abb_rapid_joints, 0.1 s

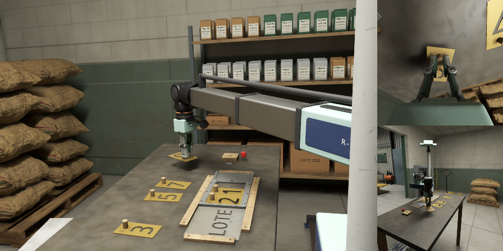R joints -45 93 200 234 0 -93 161, 682 630 64, 0 0 -100, -90 43 0, 13. Torso joints 620. Camera -523 276 447, 94 27 -22, 26 -96 -6
MoveAbsJ [-45.0,92.6,199.6,233.7,-0.1,-92.7,160.6], vmax, fine, tool0;
g_MoveTo 13.0;
Set_torso [620.4];

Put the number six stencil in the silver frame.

MoveAbsJ [-44.5,94.0,189.7,223.2,-0.1,-94.0,132.2], vmax, fine, tool0;
g_MoveTo 0.0;
